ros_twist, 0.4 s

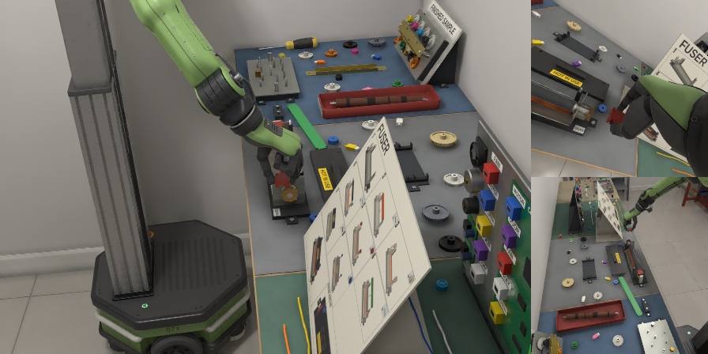R 311 -684 122, -1 2 -100, 98 -18 -2, 12, tips 15 28 124, 16 65 125, 7 45 63, -10 43 55. Base. Camera 176 -1815 843, 8 84 -53, 99 -13 -6

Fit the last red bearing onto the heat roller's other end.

twist: {linear: {x: 0.037, y: 0.113, z: -0.053}, angular: {x: -0.05, y: -0.02, z: 0.21}}
gripper: {position: 0.000}
thumb: {thumb_x: 0.000, thumb_y: 0.000, thumb_z: 0.000}
index: {index_x: 0.000, index_y: 0.000, index_z: 0.000}
middle: {middle_x: 0.000, middle_y: 0.000, middle_z: 0.000}
ring: {ring_x: 0.000, ring_y: 0.000, ring_z: 0.000}
cmd_vel: {linear: {x: 0.000, y: 0.000}, angular: {z: 0.000}}
